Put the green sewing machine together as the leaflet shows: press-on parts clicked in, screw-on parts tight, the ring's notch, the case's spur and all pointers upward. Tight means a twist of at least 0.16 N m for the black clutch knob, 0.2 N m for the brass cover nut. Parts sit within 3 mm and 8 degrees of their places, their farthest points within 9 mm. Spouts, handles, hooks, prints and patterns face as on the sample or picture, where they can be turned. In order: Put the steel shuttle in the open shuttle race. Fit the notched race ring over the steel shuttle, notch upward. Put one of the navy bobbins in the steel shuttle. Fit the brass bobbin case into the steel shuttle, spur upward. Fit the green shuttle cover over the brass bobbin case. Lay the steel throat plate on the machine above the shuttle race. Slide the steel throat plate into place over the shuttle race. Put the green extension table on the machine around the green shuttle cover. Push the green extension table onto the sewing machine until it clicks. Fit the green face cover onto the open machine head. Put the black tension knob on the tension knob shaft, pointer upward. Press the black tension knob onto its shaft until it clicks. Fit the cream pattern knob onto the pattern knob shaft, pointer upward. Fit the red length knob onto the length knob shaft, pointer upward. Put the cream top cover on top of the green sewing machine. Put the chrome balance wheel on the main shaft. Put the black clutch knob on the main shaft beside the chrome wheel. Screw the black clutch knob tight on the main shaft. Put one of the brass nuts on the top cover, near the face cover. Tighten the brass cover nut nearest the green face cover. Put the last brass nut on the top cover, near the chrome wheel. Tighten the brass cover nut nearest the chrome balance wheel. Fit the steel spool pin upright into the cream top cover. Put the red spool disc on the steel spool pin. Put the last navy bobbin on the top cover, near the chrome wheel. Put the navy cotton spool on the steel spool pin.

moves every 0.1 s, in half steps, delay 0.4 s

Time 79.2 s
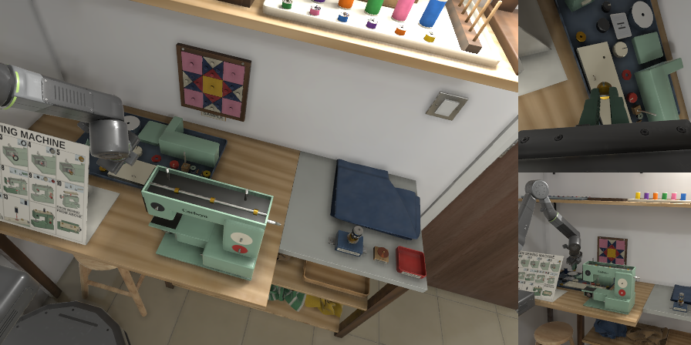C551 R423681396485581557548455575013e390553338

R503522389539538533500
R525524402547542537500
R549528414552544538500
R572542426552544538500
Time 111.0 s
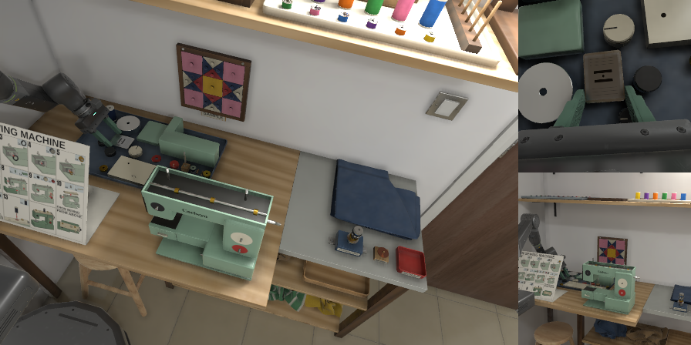C551 R394721457554584491475506403055e351605401

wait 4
R502490499
R502478499
R502458496
R505440491
R516434478500498500500
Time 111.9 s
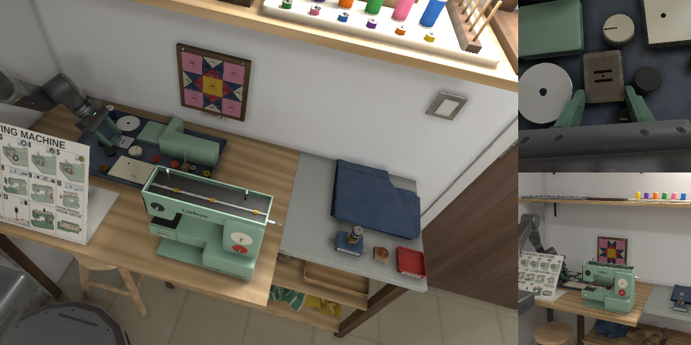C551 R394721457554584491475506403055e351605401

R527438464501498502500
R541434445500498503500
R552424427498496501500
R562416417
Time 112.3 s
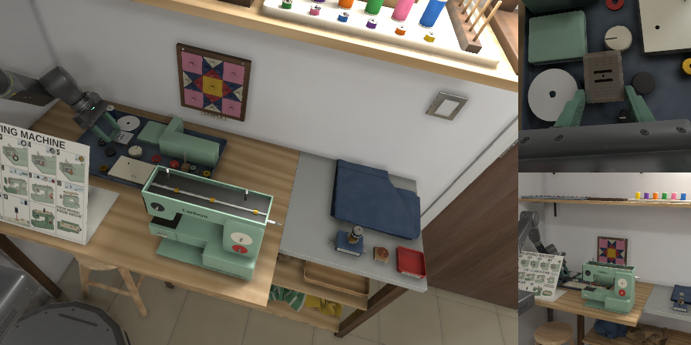C551 R395711456554584492475506403055e352595397

R567414413497498500500
R567412413496498501500
R564410413498496501500
R559408409501496502500
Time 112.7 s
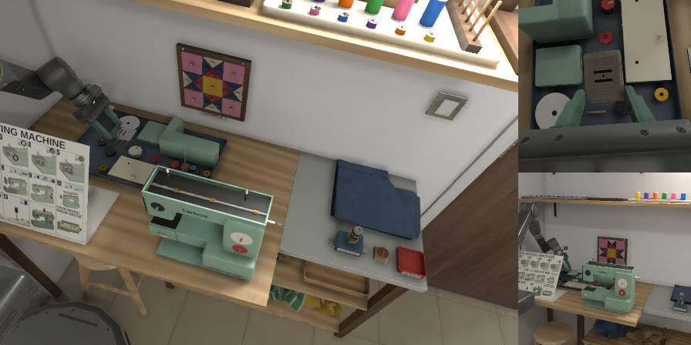C551 R403699445553585493477506403055e356583388

R551412402503494500500
R541426393504494499500
R532444381504498499500
R525470372503502498500
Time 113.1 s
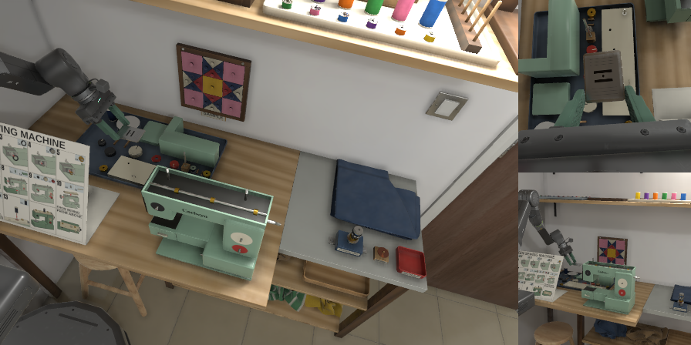C551 R417680427552585493480504402055e364565371

R519492371499506496500
R512508385496510495500
R508520405495510496500
R505530438496506498500
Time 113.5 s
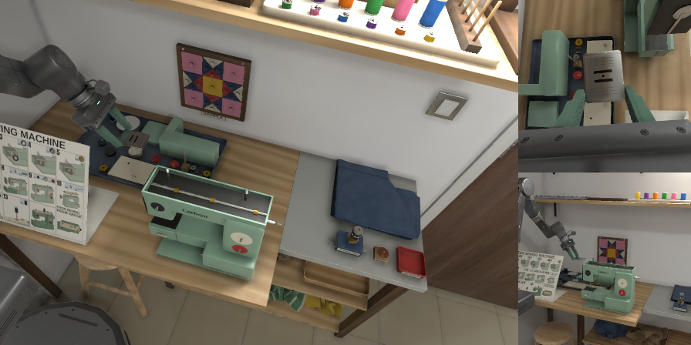C551 R428663400552586498483508402055e366549342

R504534466497504500500
R503526485
R502514496
R500504500
